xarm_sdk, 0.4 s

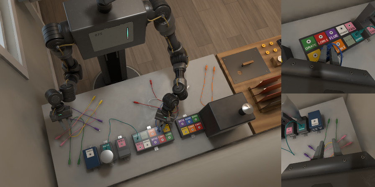R 411 -380 162, 65 0 -76, 0 -100 0, 26. L 577 135 66, 56 -43 -71, -62 -79 0, 11. Base. Camera 779 -93 1489, -31 12 -94, 32 95 2
right.set_servo_cartesian([411.0, -379.6, 162.1, -179.7, -40.3, -0.3])
right.set_gripper_position(201)
left.set_servo_cartesian([576.8, 135.3, 66.4, -179.8, -44.8, -38.1])
left.set_gripper_position(85)
base.move(0.0, 0.0, 0.0)

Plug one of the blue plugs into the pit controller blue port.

right.set_servo_cartesian([410.4, -379.5, 162.5, -179.8, -40.3, -0.3])
left.set_servo_cartesian([576.0, 135.7, 68.1, -179.7, -45.0, -38.2])
left.set_gripper_position(1)
base.move(-0.1, 0.0, 0.0)
